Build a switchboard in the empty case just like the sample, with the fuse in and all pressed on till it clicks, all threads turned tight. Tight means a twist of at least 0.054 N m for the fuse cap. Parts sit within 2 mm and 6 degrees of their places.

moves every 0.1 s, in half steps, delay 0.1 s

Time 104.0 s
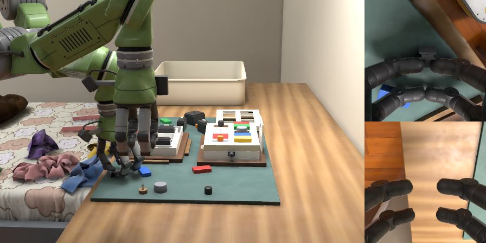C515 R481568453500600500508500600023t518480630i518520630m482520631r482480631e416529486 L465603519510599509433500574004t518511630i518492630m482494630r482507630e411536573

Lt500494497i500509496
L498496502t500493497m500508496r500492496
L498490502i500509495
L498480502
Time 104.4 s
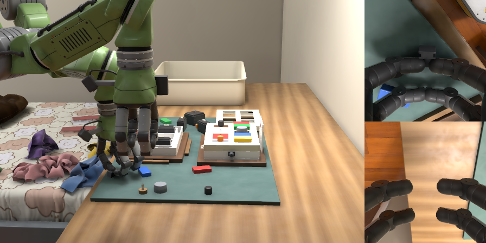C515 R481568453500600500508500600023t518480630i518520630m482520631r482480631e416529486 L465603519510599509433500574003t518510630i518492631m482494630r482506629e411536573

L498468502500504500500
L501450506500518498500
L505436509500536498500
L508448513502556498500
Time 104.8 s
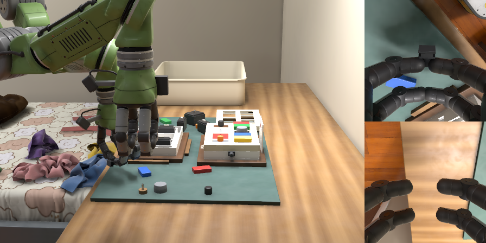C515 R482568453500600500508500600023t518480630i518520630m482520631r482480631e416529486 L465595519512599508440501580003t518510631i518491631m482494630r482506630e411535574

L512468515504568498500
L512486517504574496500
L512492519502576496500
L512496519500576496500
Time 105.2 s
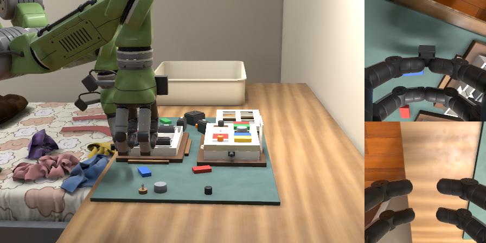C515 R481568453500600500508500600023t518480630i518520630m482520631r482480631e416529486 L468589522516599502485500599003t518510631i518491631m482494630r482506630e409536578

L514498519500576496500
L514498517499576494500
L512500517499576494500
L514498519498576496500
